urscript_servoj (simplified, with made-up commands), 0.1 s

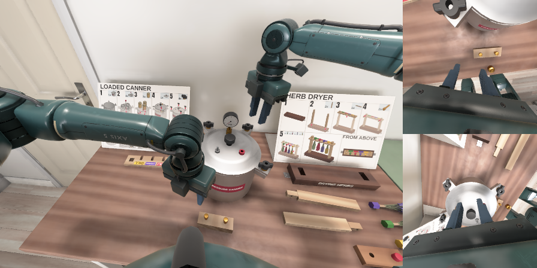R joints 109 38 -101 88 104 -91 118, 510 -197 289, 1 0 -100, -94 -35 -1, 32. L joints 91 19 -97 117 -93 83 -113, 332 9 171, 2 -2 -100, -52 -85 0, 45. Torso joints 482. Base. Camera 114 -5 568, 75 -4 -65, -6 -100 0
right: servoj([1.8971, 0.6715, -1.7652, 1.5315, 1.8173, -1.5856, 2.0545])
right: rq_move(180)
left: servoj([1.5940, 0.3311, -1.6881, 2.0454, -1.6273, 1.4505, -1.9754])
left: rq_move(150)
set_torso([0.482])
set_base([0.000, 0.000, 0.0000])

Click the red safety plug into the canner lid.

right: servoj([1.8499, 0.7760, -1.7731, 1.6337, 1.7606, -1.5494, 1.8345])
left: servoj([1.5344, 0.3164, -1.7463, 2.0477, -1.6869, 1.4188, -1.9906])
set_base([0.000, 0.000, -0.0003])
